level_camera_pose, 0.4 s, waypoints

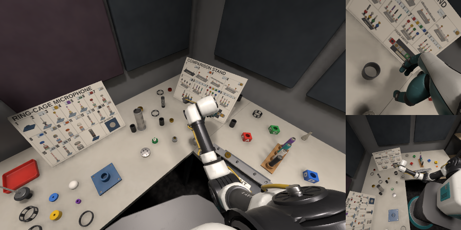R 174 603 511, 0 100 0, 46 0 89, 44, tips 15 17 124, 23 77 125, 6 76 125, -10 40 66, -21 39 60. Base. Head -18 48. Camera 736, 0 75 66, 100 0 0
R544651378500600500546500589044t500500500i500500500m500500500r500500500l500500500 B500500500 E500500

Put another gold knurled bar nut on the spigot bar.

R537638381500600500536500593044r500500499
